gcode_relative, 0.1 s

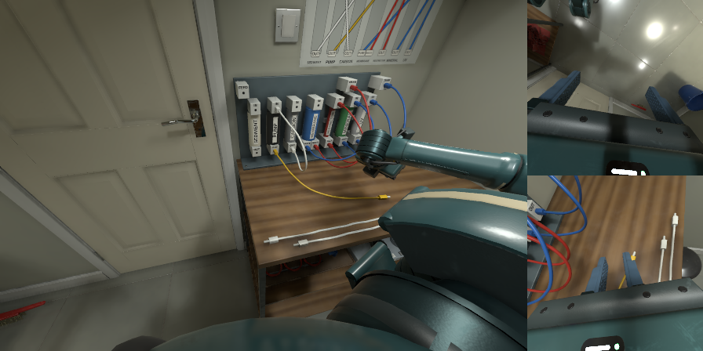R 266 -620 124, 2 -75 -67, -100 -1 -2, 26. L 301 379 210, 0 0 -100, 1 100 0, 110. Base. Head -34 38. Camera 101 -48 461, 65 -44 -61, -56 -83 0

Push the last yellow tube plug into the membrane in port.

T1 G91 G1 X-2.6 Y3.5 Z-11.3 A0.2 B0.1 C-3.9 S26.5
